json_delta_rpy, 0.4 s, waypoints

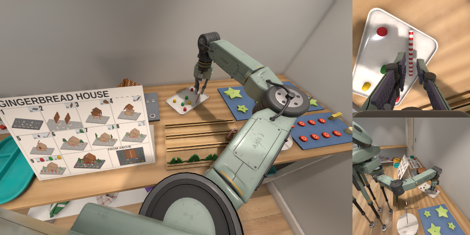R 811 9 911, 0 0 -100, -16 -99 0, 20. Base. Head 13 50. Camera 231 17 1344, 63 14 -77, 22 -98 0

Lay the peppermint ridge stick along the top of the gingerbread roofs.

{"arm": {"position": {"x": 0.1, "y": 1.6, "z": -38.1}, "rotation": {"roll": 0.0, "pitch": 0.0, "yaw": -0.4}}, "base": {"forward": -0.1, "left": -0.3, "turn_left": 0.0}}
